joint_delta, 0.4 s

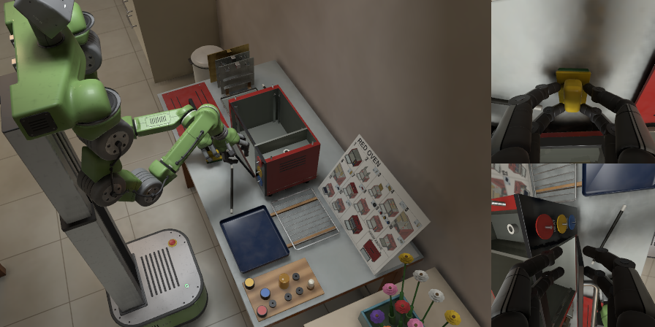R joints -25 -23 51 85 134 112 -14, 488 -55 218, 39 0 -92, -92 0 -39, 30, tips 18 -23 147, 18 23 147, -18 23 147, -18 -23 147. L joints -6 -13 7 94 157 84 63, 438 155 29, 30 -5 -95, 14 99 -1, 34, tips 18 23 147, 18 -27 147, -18 -19 146, -18 18 146. Torso joints 830. Base. Camera 163 -1070 1442, 21 60 -77, 93 -38 -5

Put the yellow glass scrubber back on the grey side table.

R500501500499499501500501t500500499i500500500m500497500r500500500 L499496499503498496503510t500506500i500494500m500494499r500506499 B500500500
